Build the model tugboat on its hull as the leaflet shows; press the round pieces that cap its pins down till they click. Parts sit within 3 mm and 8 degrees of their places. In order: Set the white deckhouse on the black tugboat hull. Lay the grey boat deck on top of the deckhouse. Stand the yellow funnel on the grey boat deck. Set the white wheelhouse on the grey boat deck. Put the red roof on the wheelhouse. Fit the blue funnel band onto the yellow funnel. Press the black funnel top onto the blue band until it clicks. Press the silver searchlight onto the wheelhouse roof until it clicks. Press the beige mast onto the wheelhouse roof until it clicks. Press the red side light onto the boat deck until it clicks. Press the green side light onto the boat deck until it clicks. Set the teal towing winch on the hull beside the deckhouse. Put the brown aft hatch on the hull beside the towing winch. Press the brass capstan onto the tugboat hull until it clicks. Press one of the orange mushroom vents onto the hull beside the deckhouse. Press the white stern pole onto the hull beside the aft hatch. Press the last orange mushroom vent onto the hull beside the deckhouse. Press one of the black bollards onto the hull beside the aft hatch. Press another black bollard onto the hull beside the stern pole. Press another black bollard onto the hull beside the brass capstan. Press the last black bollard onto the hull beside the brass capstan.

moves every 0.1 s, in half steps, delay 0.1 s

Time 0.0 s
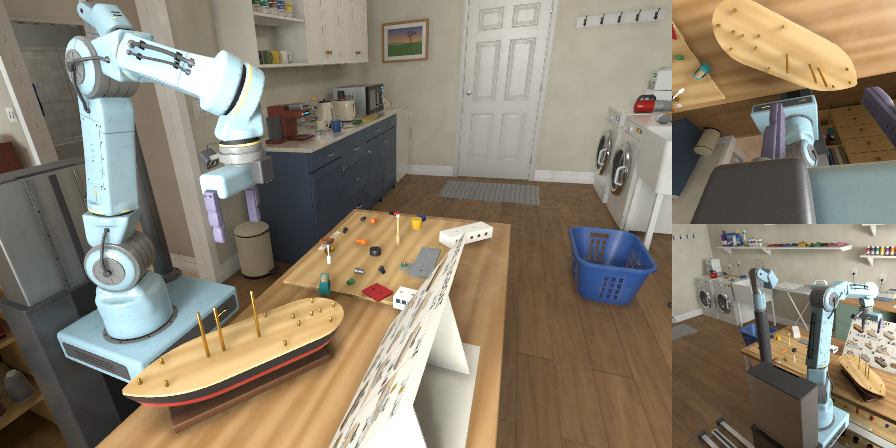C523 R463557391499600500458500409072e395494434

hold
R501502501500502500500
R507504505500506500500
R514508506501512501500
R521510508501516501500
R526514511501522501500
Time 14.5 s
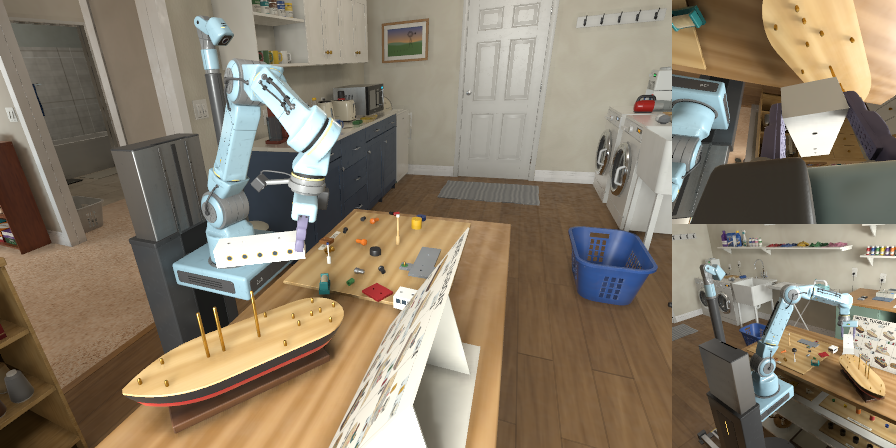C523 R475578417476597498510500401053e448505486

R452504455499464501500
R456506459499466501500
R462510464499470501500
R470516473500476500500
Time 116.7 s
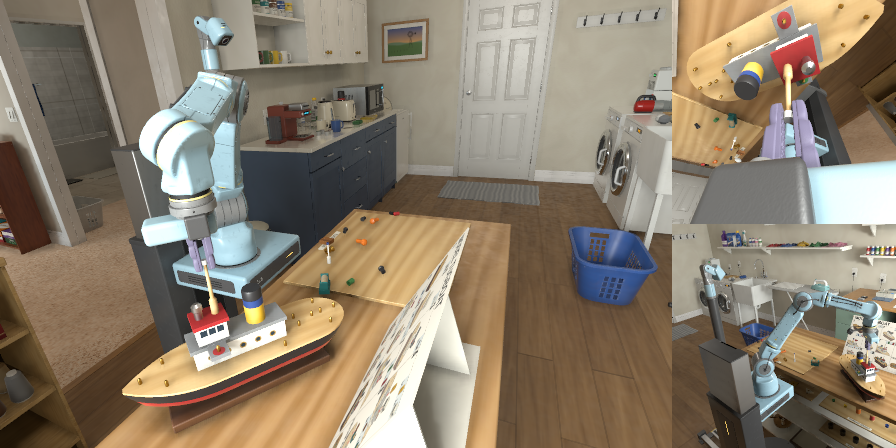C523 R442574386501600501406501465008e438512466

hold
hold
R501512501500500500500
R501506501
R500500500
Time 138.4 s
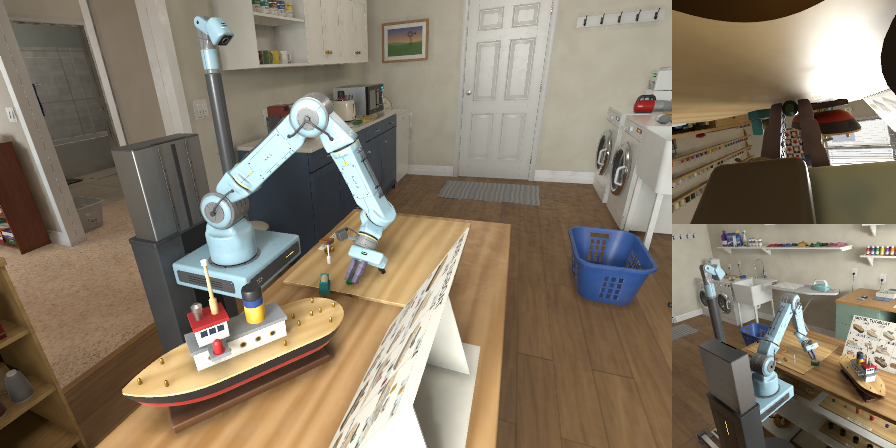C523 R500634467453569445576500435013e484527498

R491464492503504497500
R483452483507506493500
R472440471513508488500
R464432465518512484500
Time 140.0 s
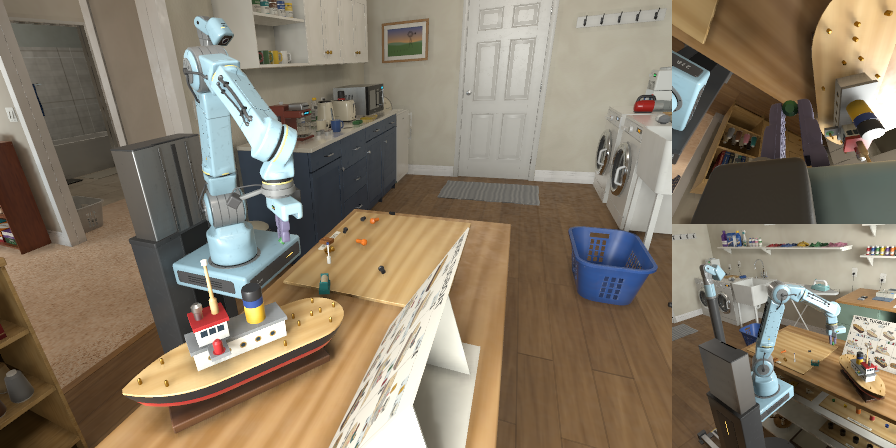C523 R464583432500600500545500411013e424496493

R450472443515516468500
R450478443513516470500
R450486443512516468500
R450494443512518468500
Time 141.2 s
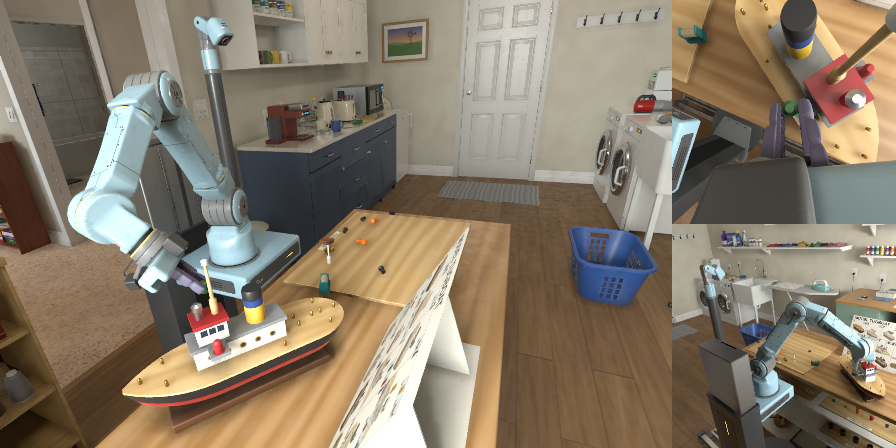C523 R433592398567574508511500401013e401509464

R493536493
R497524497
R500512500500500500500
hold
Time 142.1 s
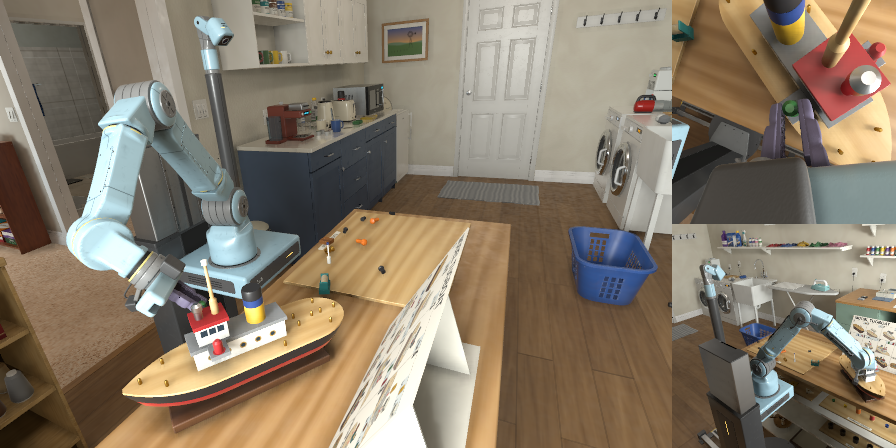C523 R432600396569572507509501400013e398513458

R500508500
R500508500
R500508500
R500510500
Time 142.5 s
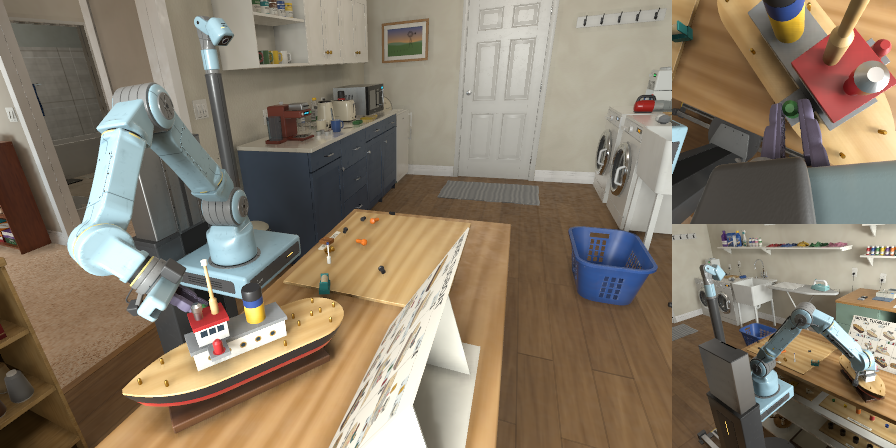C523 R432601396570571507509501400013e398514457

R500514500
R503518500501500501500
R503518500
R506520500503500503500
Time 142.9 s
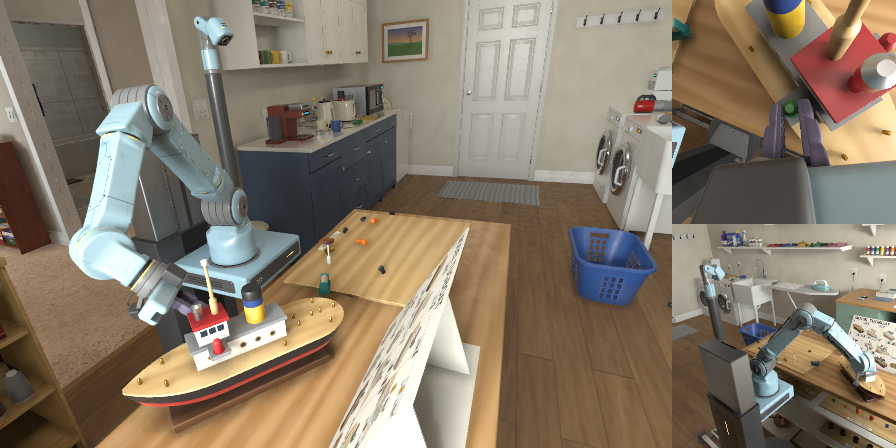C523 R432603396570571507509501400013e397515456

R506520500503500503500
R506518500
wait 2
R504510502501500501500
R504504502500500500500
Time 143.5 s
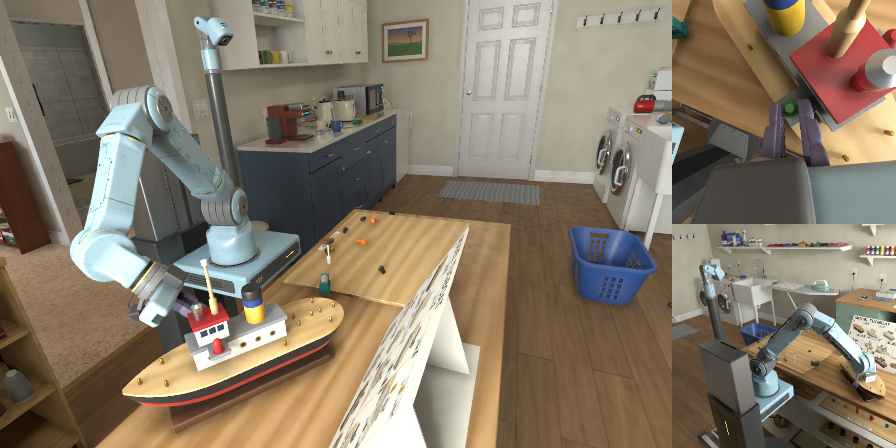C523 R432604396570571507509501400013e398516455

R501498501
R501494501500500500500
hold
hold
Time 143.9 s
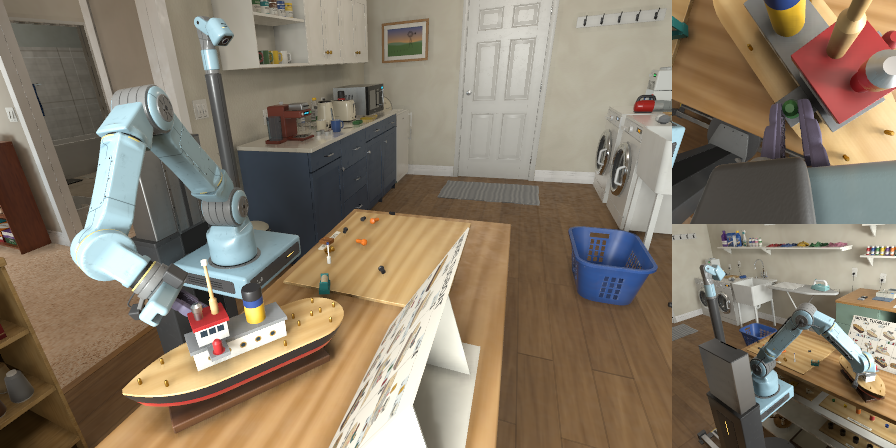C523 R432604397570571507509501400013e397515456

R500496500500500497510
hold
hold
hold
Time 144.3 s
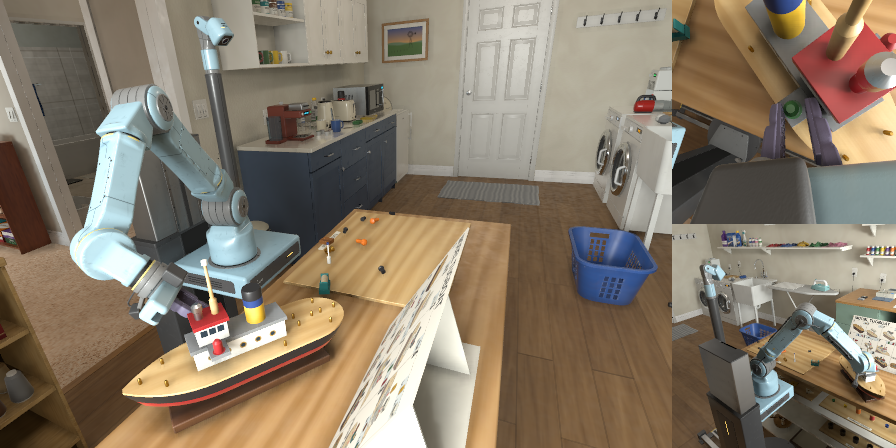C523 R432603397571570507509501400024e397515456

R500498500
R496492501
R491482502
R486468502
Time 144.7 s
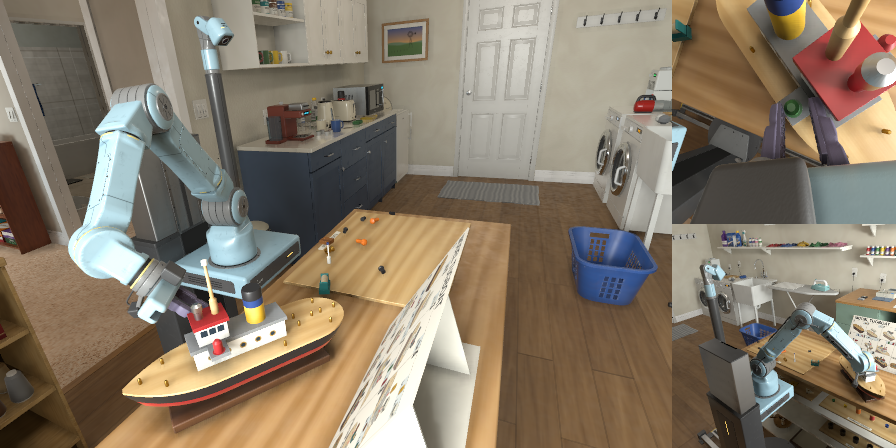C523 R432601397571570507509501400024e397514457

R484456503500500503500
R499454520499500508500
R519456539498502515500
R543468561497504524500
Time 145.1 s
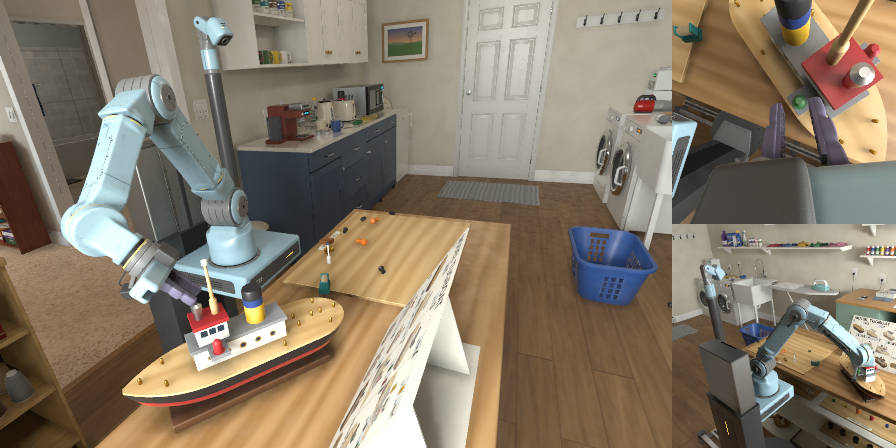C523 R431593400568573506509501400024e398510462

R558484574498504531500
R565498582498502534500
R567506585498502534540
R566512583498504534540
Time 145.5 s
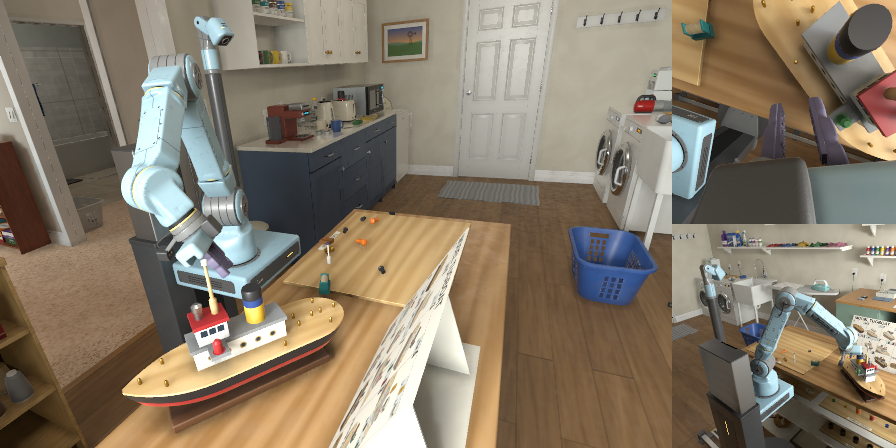C523 R443590416549587503506501400024e409500479

R565518582498504534540
R566522583498504531534
R565528582498504531500
R565534582499504533500
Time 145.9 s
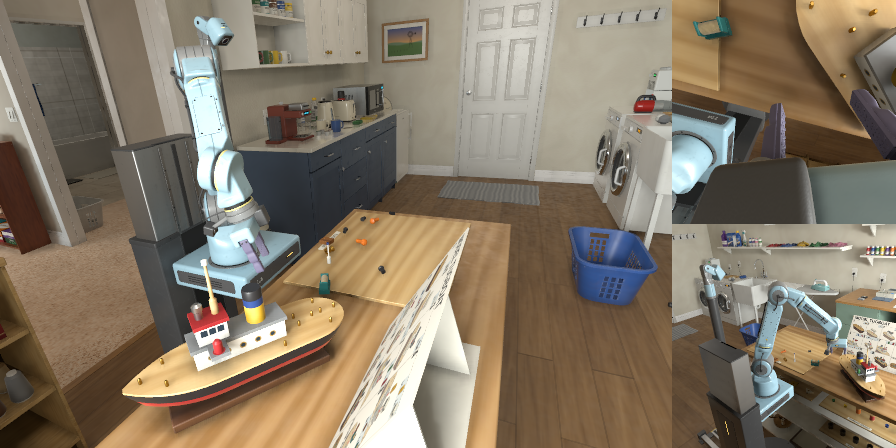C523 R457594434527596501503500400068e418496492

R565536579501504531500
R563540577501504531500
R561546577500506530500
R559552576500506530500
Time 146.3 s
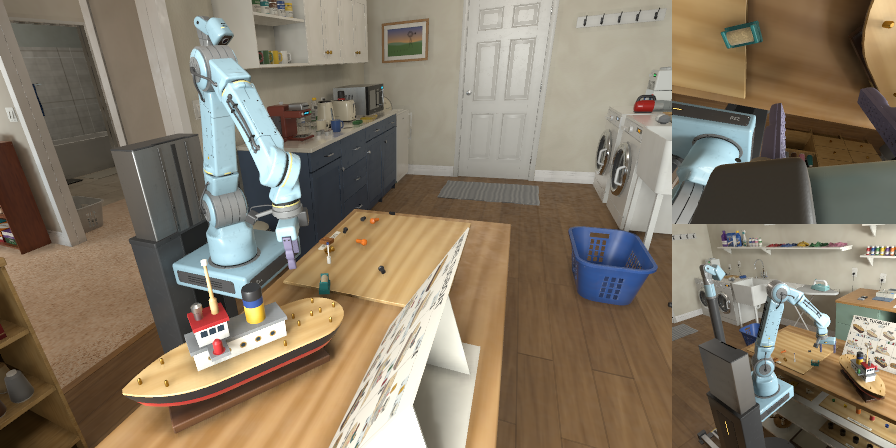C523 R471603451503600500501500400068e427496496

R555556571501504528500
R547558562500502524500
R539556553502502520500
R529550539502504514500
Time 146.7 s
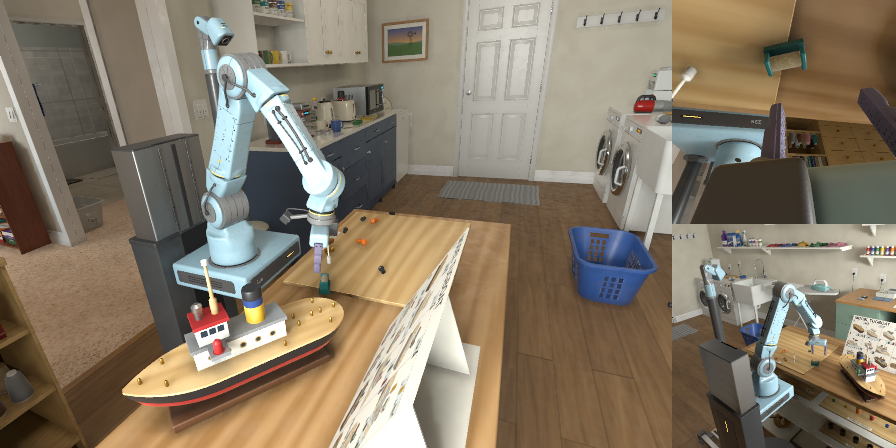C523 R482615465483599500498500400068e444501494

R520544525501502510500
R508534515
R501522504
R497512500
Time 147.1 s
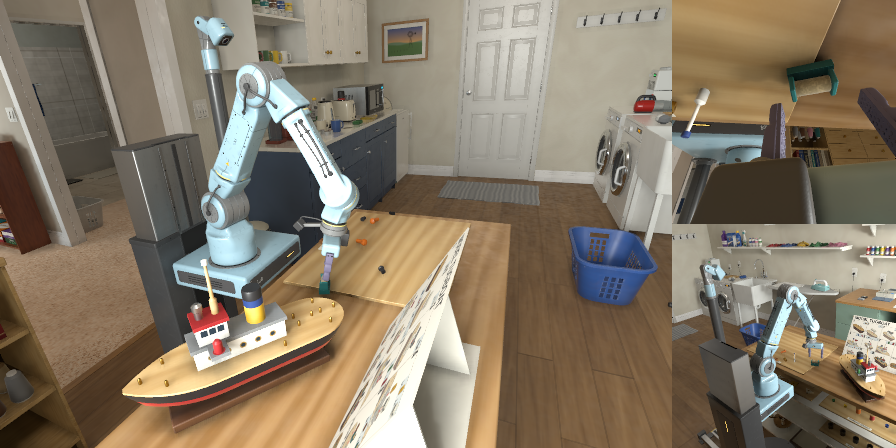C523 R486623470477597501498500400068e455507492

hold
hold
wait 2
R500506497
R499514496
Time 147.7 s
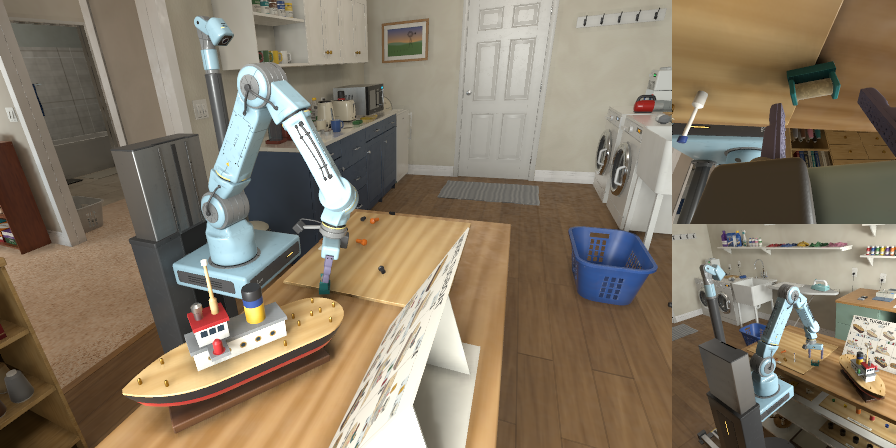C523 R486624470477597501497500400068e456507491

R496526496500502503500
R493534495
R496536496
R495532497
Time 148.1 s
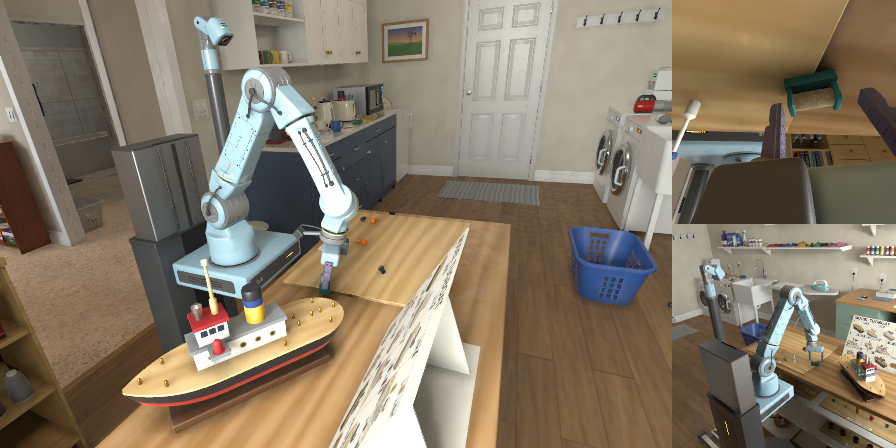C523 R485629469476597501497500400068e459510489

R497524497
R499516496
hold
R500502500
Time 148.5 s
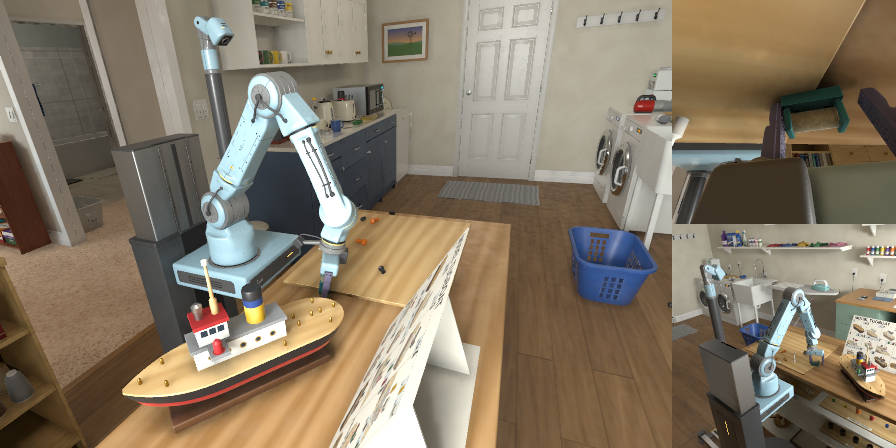C523 R484635468476597501497500400068e463513487

R500500500500500500460
R500500500500500500460
R500500500500500500460
R500500500500500500460
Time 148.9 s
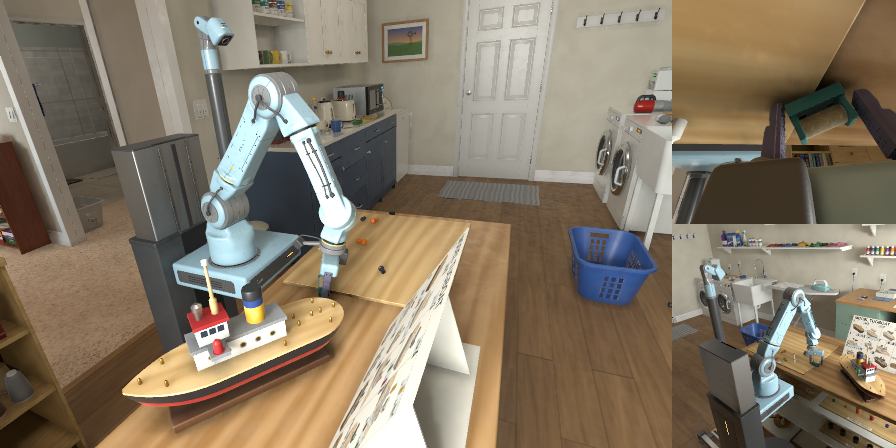C523 R484635468476597501497500400058e463513487

R500500500500500500490
R500500500500500500490
R500500500500500500490
hold
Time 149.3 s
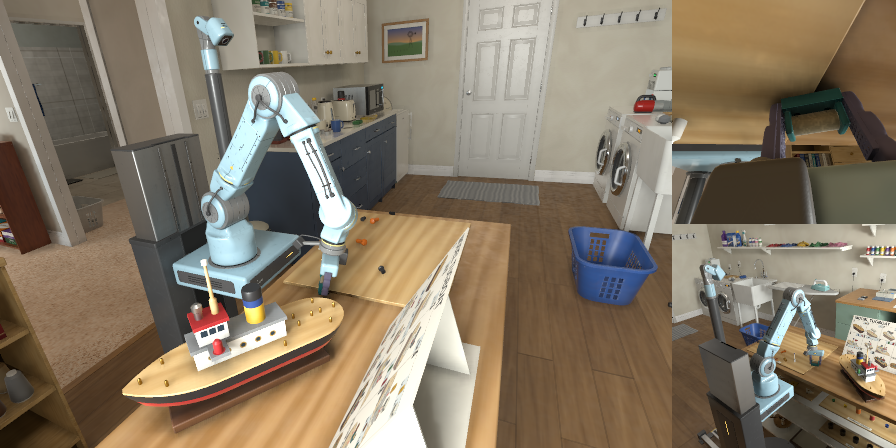C523 R484635468476597501497500400051e463513487

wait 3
R500490500
R500480500
R498466491500498500500
R495456483500494500500
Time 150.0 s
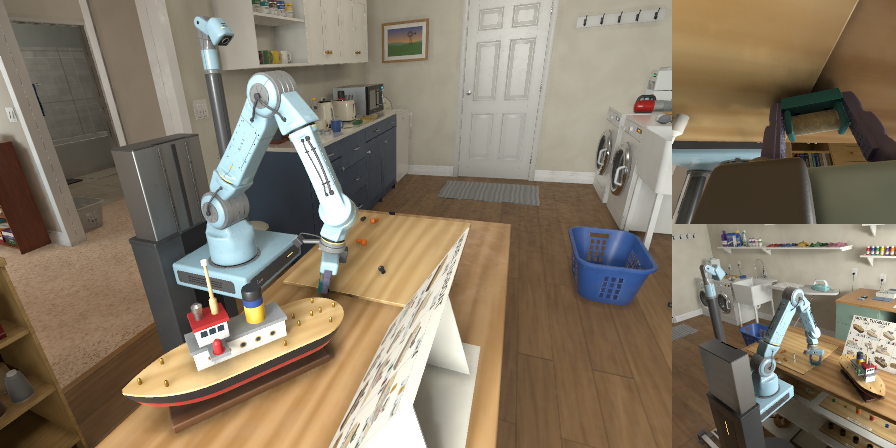C523 R484633468476597501497500400051e461512487

R492446470500490500500
R490438455499488501500
R484434437499484501500
R482436425499480501500
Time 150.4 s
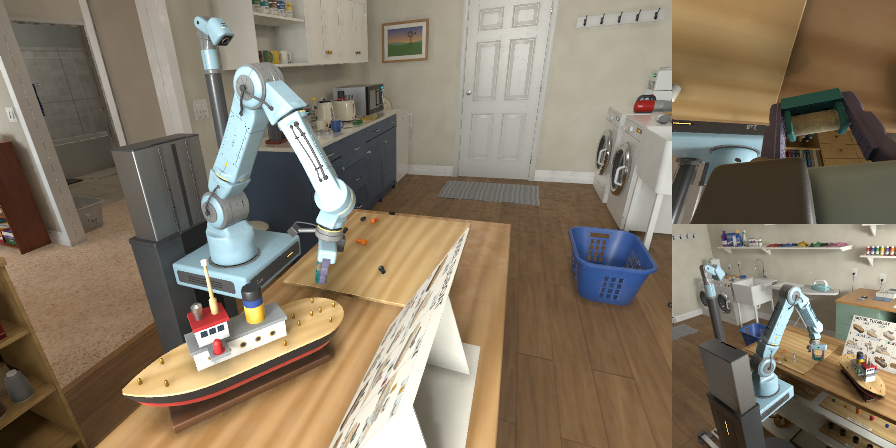C523 R483621462476597499503500400051e453507489

R481440415499476501500
R480446411497474500500
R477454405497474500500
R476464404497474500500
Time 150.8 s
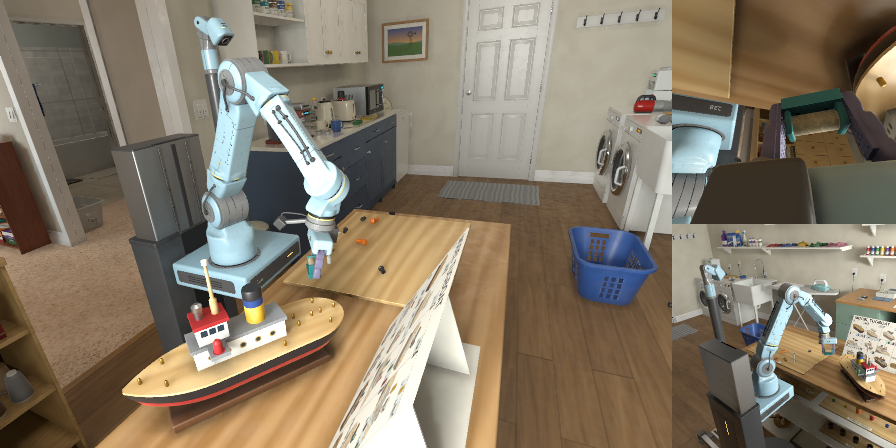C523 R478607442477597493523499403051e444504486

R476478398497472500500
R477490402499474501500
R480506411499476501500
R485518425497478500500
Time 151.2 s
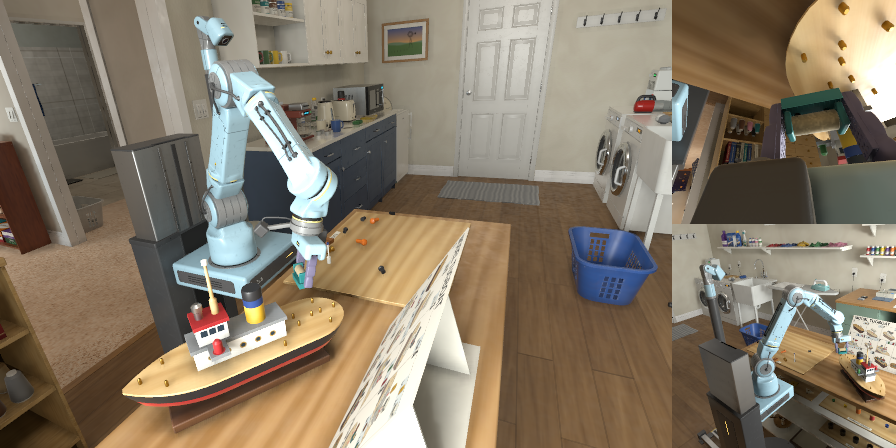C523 R473603423478597489540498408051e442506479

R488528447499484499500
R494532466499492499500
R497530484499496499500
R499522496
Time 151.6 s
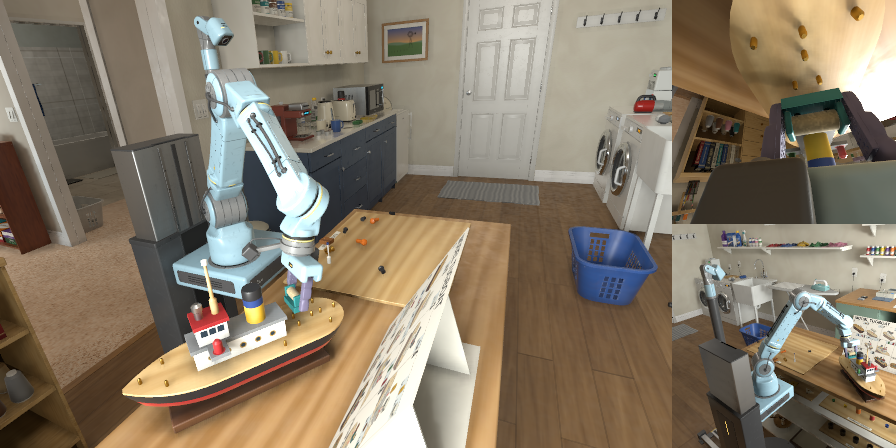C523 R470608410480597485550497414051e442510471

hold
hold
hold
R500506500500500503500
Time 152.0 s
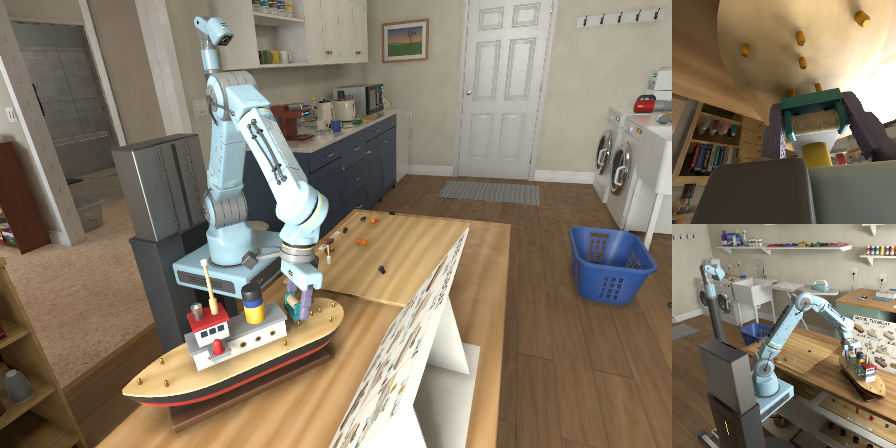C523 R470611410480597485551497414051e443511470

R497512500501500504500
R499512501
R499508501
R500508500
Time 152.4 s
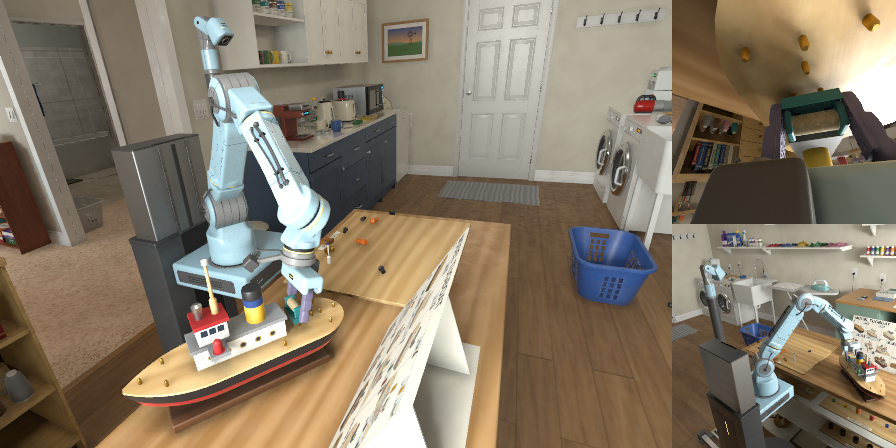C523 R470613410478597486551498414051e444512469

R499508499
R500510500
R500510500
R500510500
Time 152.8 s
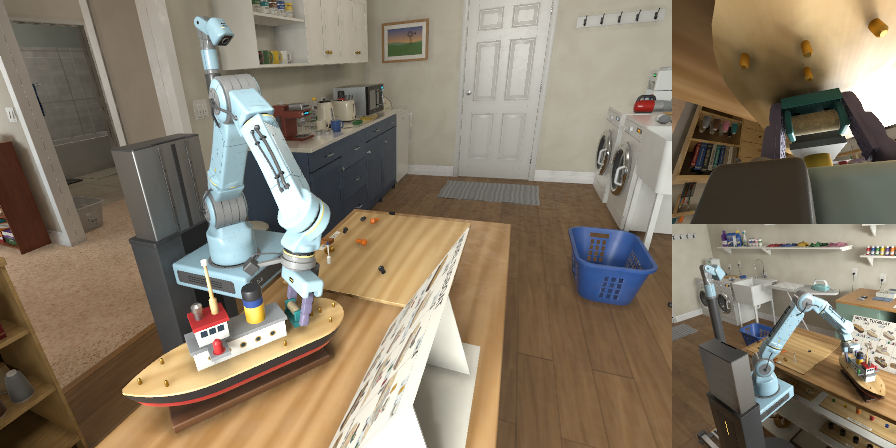C523 R470615410478597485551498414051e444513468

R500510500
hold
hold
R500502500501500501510
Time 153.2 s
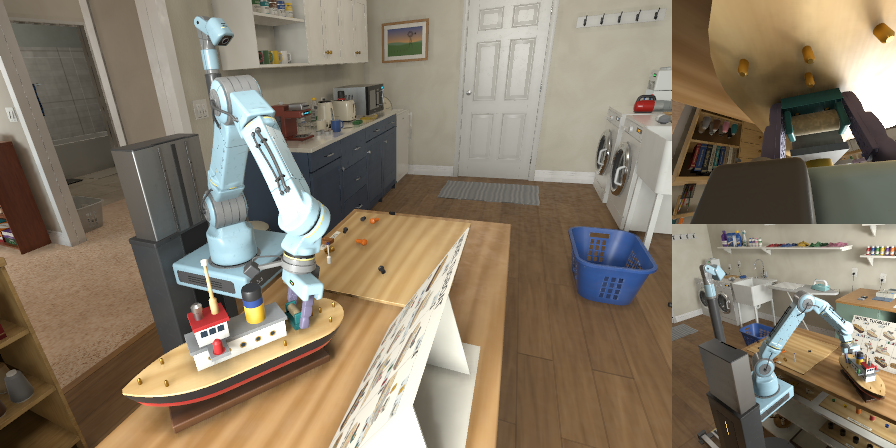C523 R470616410479597485551498414051e445514468

hold
hold
hold
hold
R501492501
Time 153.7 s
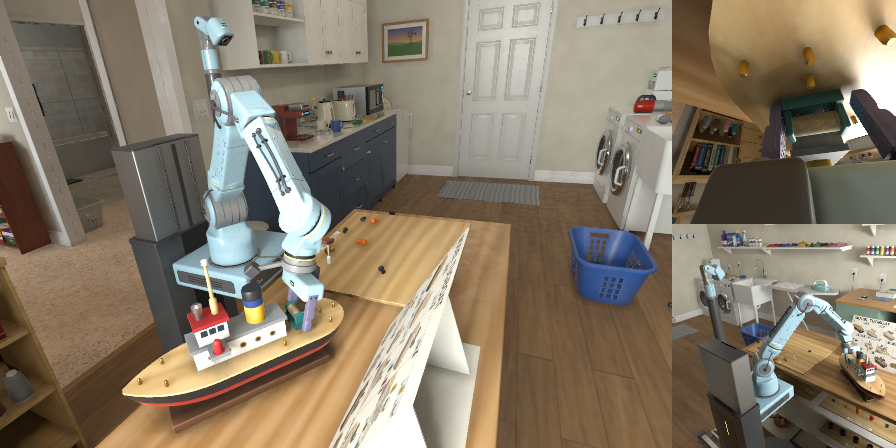C523 R470617410478597486551499414061e445514467

R501480504
R502466506
R504456507
R506450516500502500500
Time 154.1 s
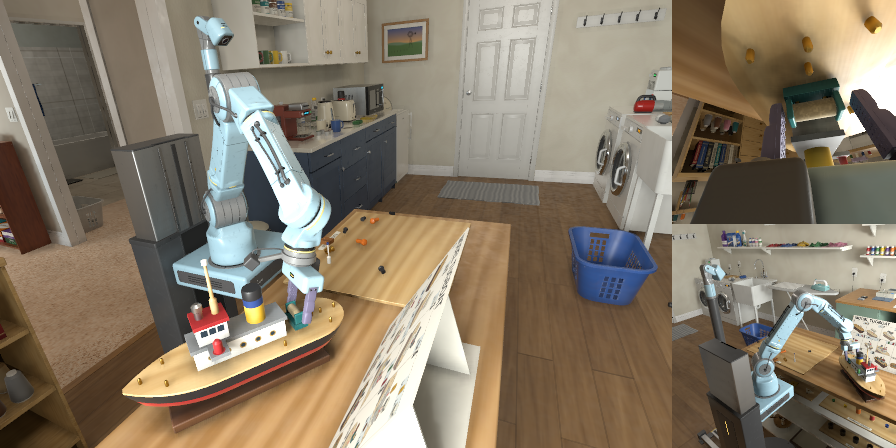C523 R470611411478597486551499414061e444512469

R507450532500506500500
R511460557500514500500
R514472582500520500500
R515480599501524499500
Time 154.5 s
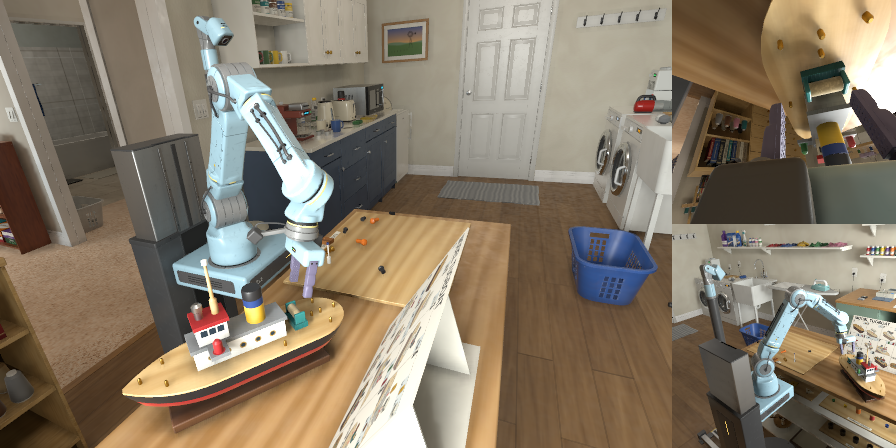C523 R472602420477597487544499410061e442507477

R514486606501526499500
R512494607503528500500
R514500606501526501488
R515504607500526500500
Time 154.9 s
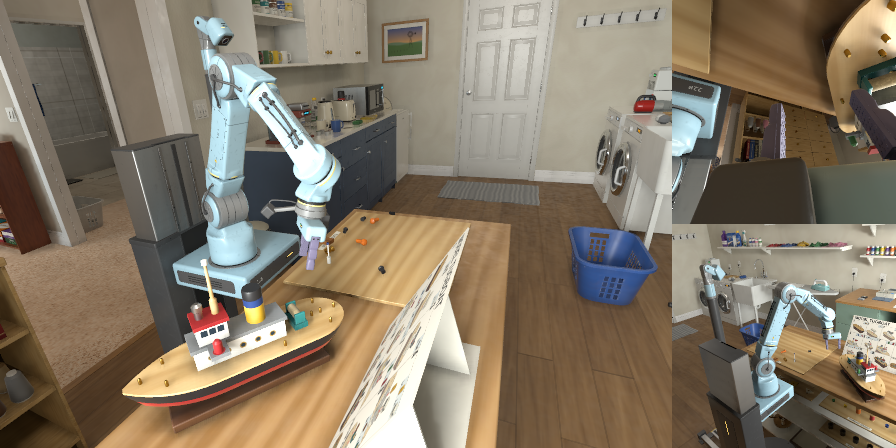C523 R475599443475597492526499403061e440501490

R516506609501528499500
R515510607501528499500
R514512606503526500500
R515514607503526500500
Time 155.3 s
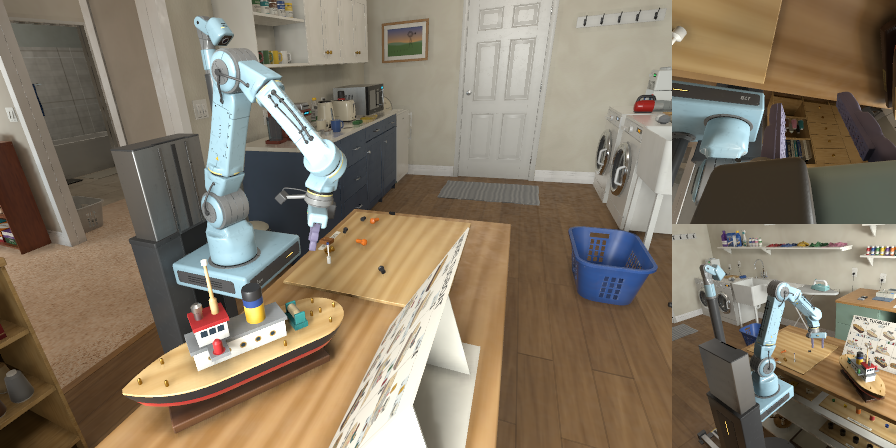C523 R478601466475597497506499400049e439498499

R514518606501526499500
R515522604501526499500
R515522604503526500500
R515526604503526500500
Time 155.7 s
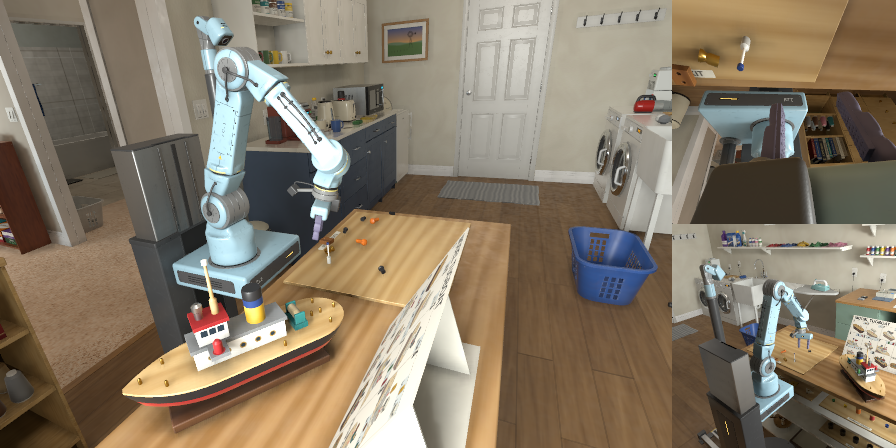C523 R482605489475597503486499401049e440497505

R514530603501526499500
R514532603501526499500
R514536600501526499500
R514540597500526500500
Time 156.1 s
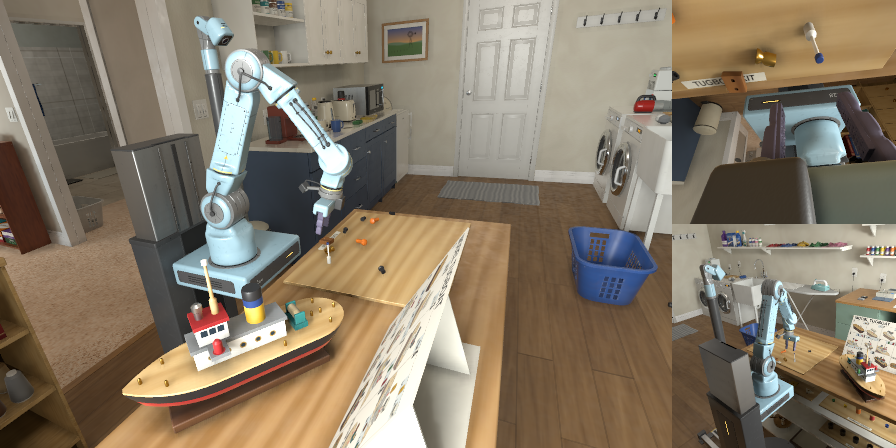C523 R485611512477597508467500406049e444498510

R511542594500524500500e547518517
R511542581501520499500e546520515
R509542567501516499500
R507542553501514499500
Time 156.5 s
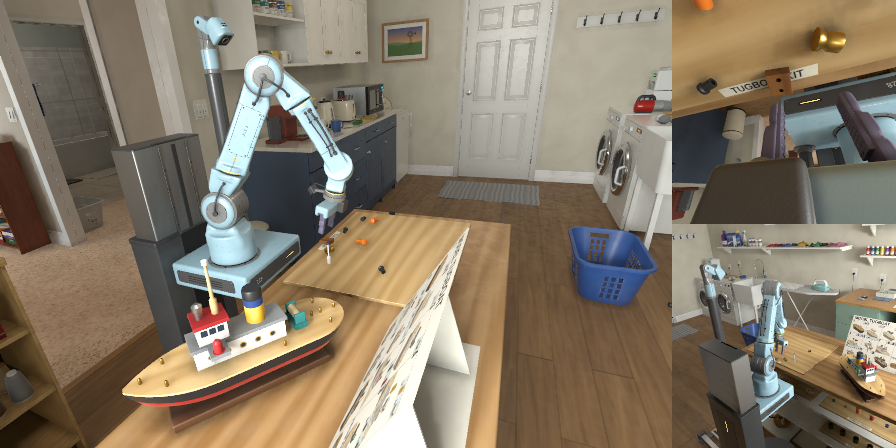C523 R487621530479597511451500413049e454502515

R505536536501510499500
R500528518
R498520507
R500510500
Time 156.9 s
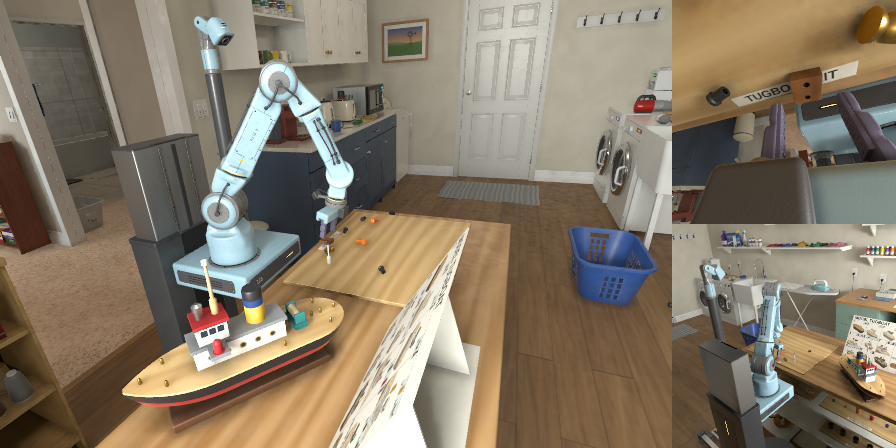C523 R488628537480597513447500415049e463506518

hold
hold
hold
R497506497501500501500
R493514495
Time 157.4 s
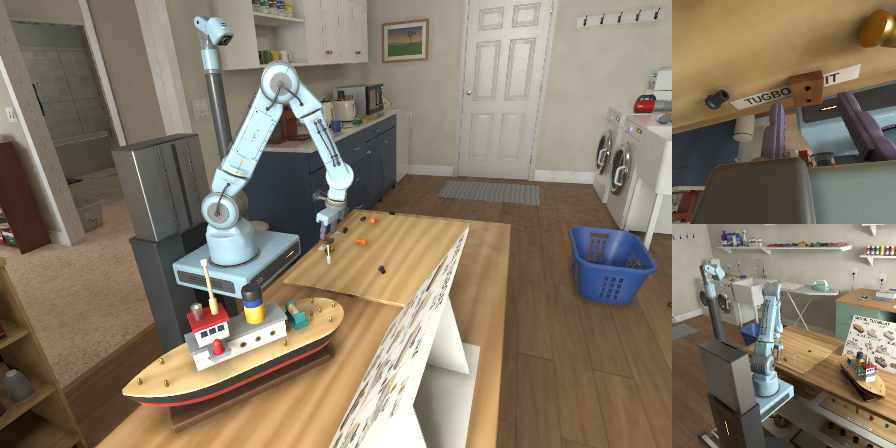C523 R488629537480597513447500415049e463506518

R493522495
R493526495
R495524497
R495516497
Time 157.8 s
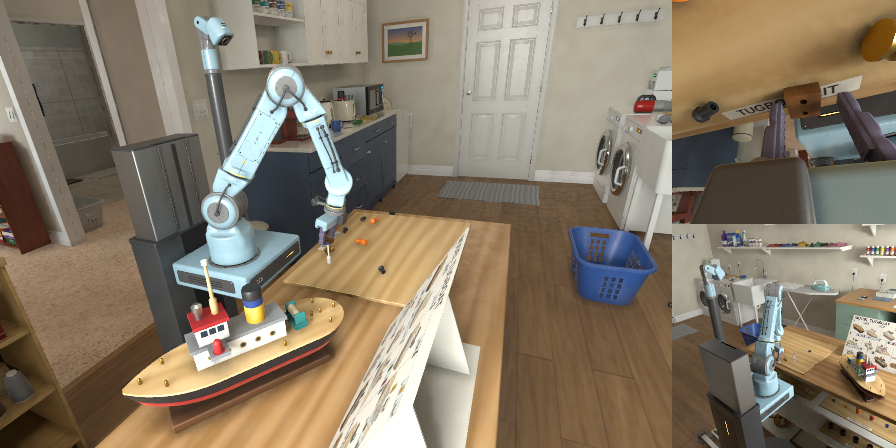C523 R486634536479597514447500415049e467509517

hold
hold
R501500499500500500460
R500500500500500500460
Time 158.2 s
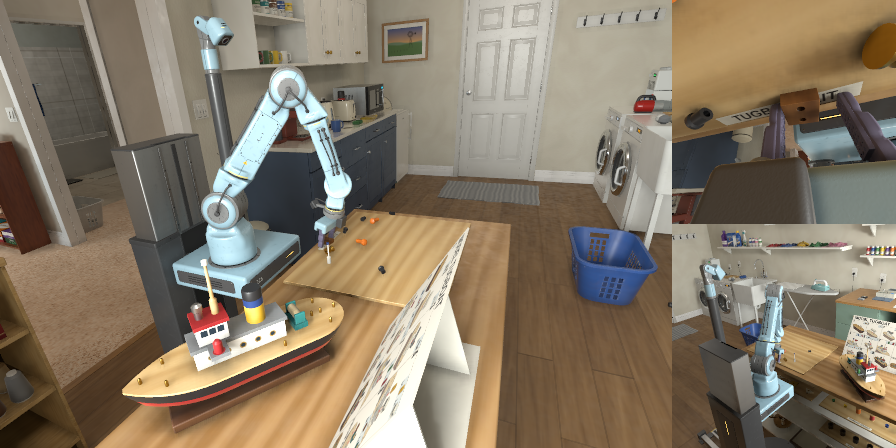C523 R486635536479597514447500415049e468510517

R500500500500500500460
R500500500500500500464
hold
hold
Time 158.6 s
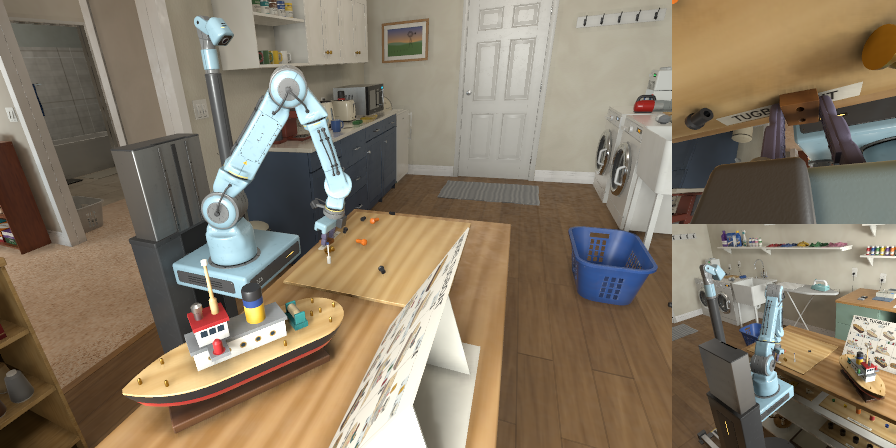C523 R486635536479597514447500415031e468510517

hold
hold
R500490500
R500480497
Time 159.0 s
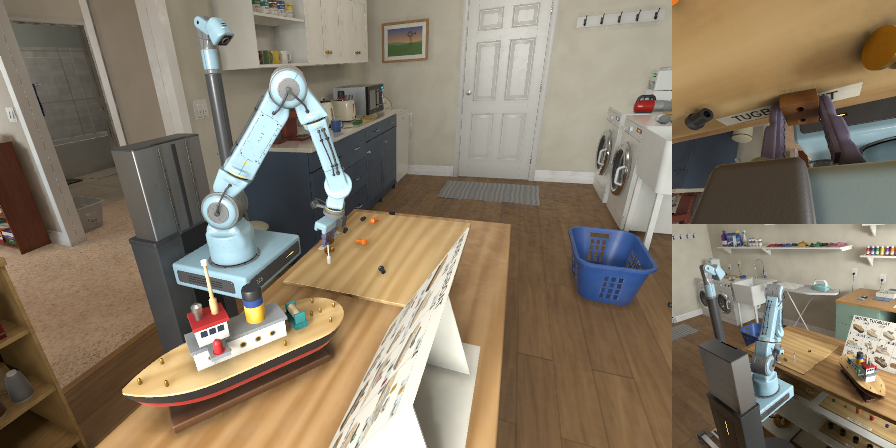C523 R486635536479597514447500415031e468510517

R498468489500498500500
R499458477500494500500
R500448460500490500500
R499444445500486500500
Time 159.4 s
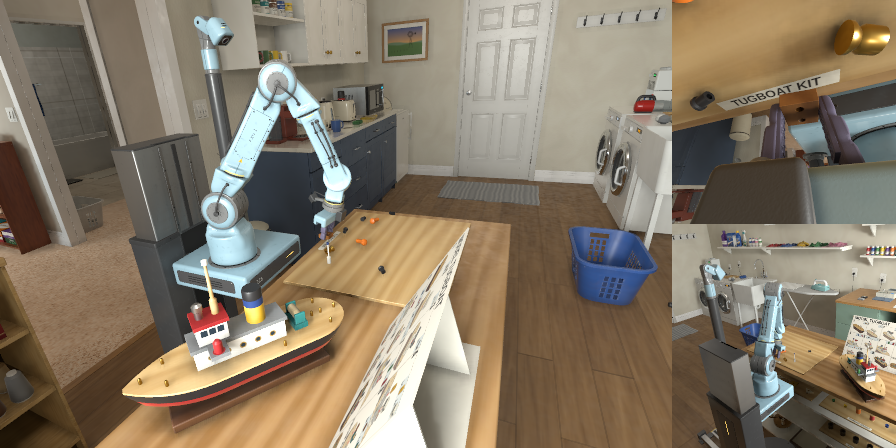C523 R486627532479597513449501414031e462506516

R496444426500480500500
R495446416500478500500
R496448408500476500500
R496454402499476501500
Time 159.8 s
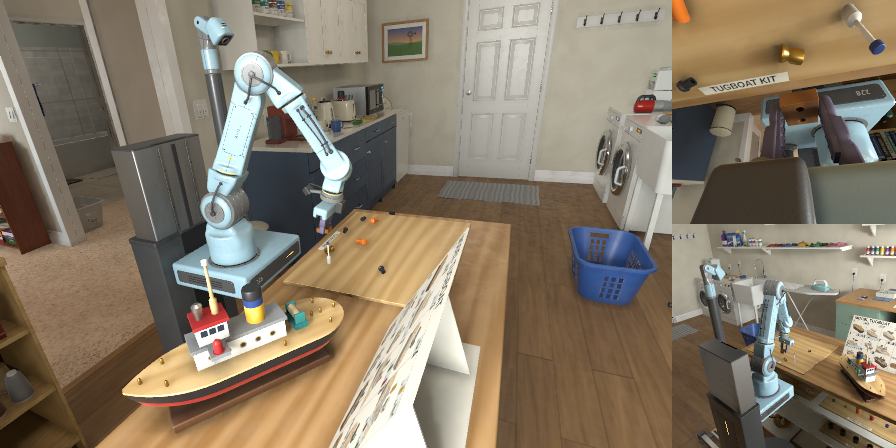C523 R485615516478597510462501407031e449500510

R497460401497476500500
R498466398500474500500
R496470396500472500500
R495474395500474500500
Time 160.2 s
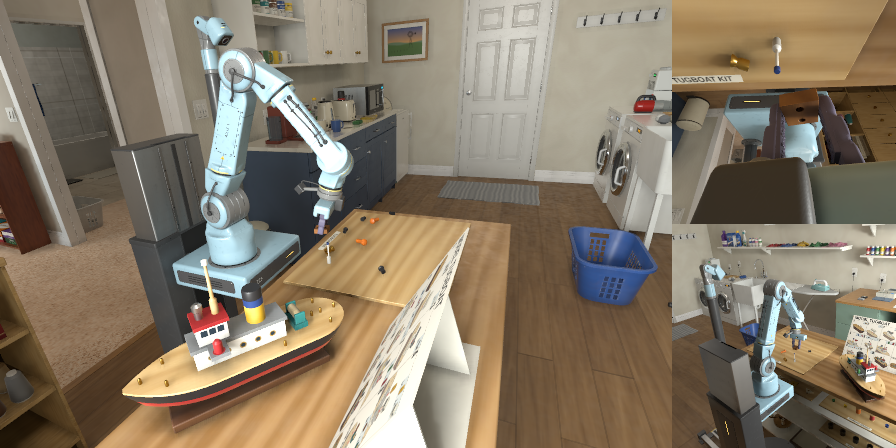C523 R484606494476597506481502402031e442498506

R496478396499474499500
R496482394499472499500
R496488394500472500500
R496490394500472500500
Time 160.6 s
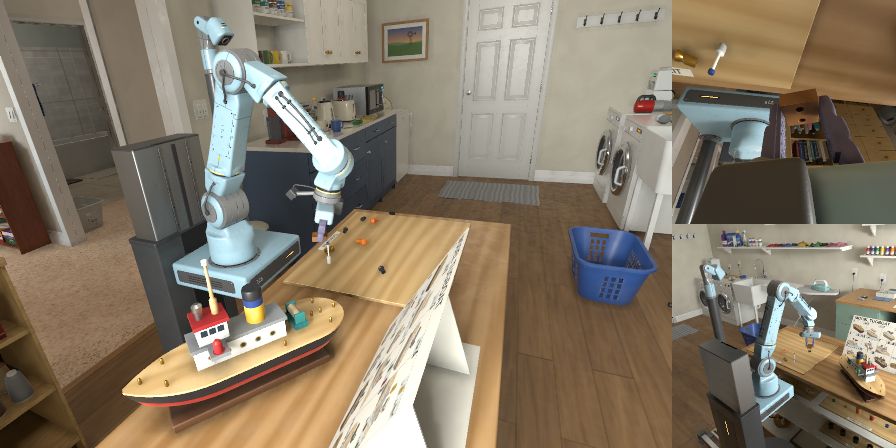C523 R483602471476597501501502400031e440498500

R497494391499472499500
R497498391499472499500
R495502392500474500500
R495506392500474500500
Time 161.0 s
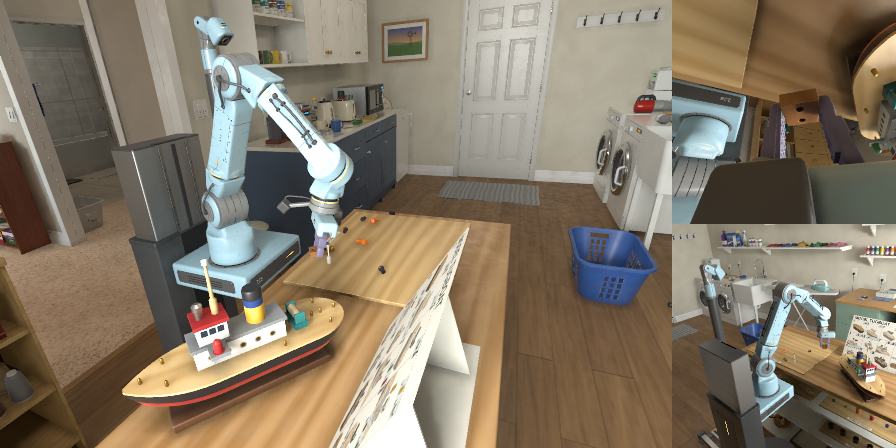C523 R482601448477597497522502402031e442501490

R496510394500472500500
R498516398499474499500
R497522409497476500500
R498524422500480500500
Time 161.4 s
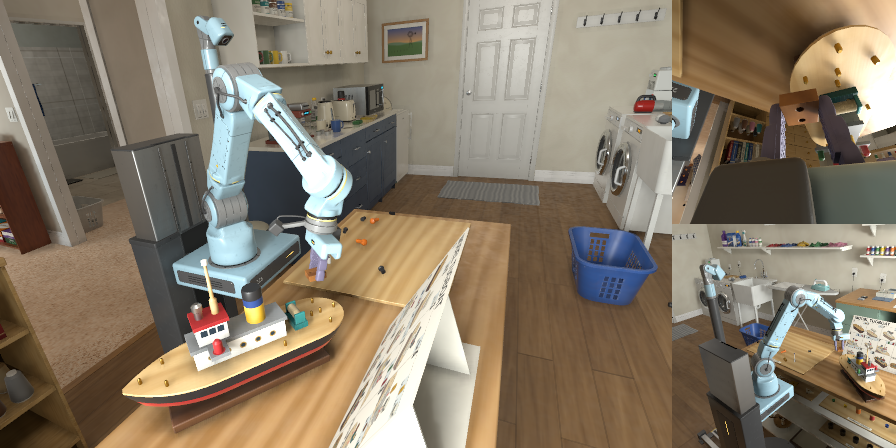C523 R481604425478597493540502409031e444507478

R499526442500484500500
R500530457499490499500
R500526479499494499500
R500518494
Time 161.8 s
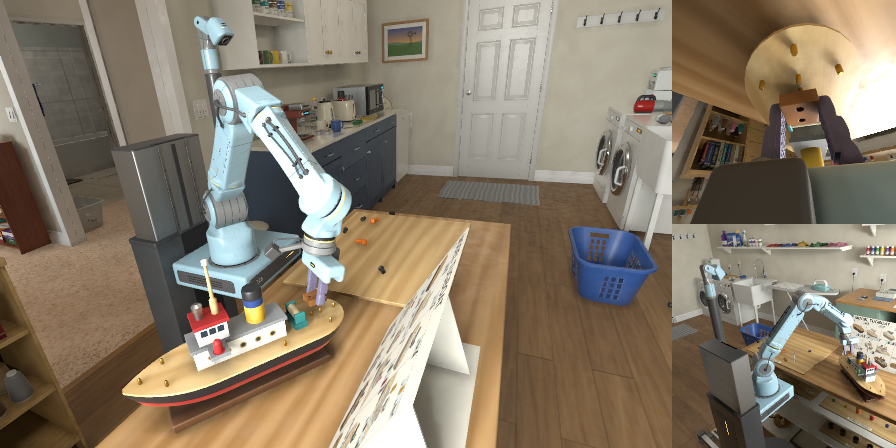C523 R480609413479597490550502413031e446513469

R501510501
hold
hold
hold
R500504500496502501500
